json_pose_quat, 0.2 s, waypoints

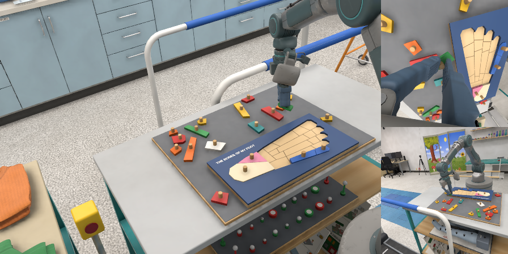R 573 -135 883, -19 11 -98, -83 51 22, 11. Base. Camera -133 571 1508, 73 -36 -58, -51 -85 -11
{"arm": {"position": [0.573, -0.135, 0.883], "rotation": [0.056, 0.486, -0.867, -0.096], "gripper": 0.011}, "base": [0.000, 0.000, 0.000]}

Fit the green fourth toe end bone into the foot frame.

{"arm": {"position": [0.534, -0.129, 0.883], "rotation": [0.033, 0.274, -0.955, -0.113], "gripper": 0.008}}
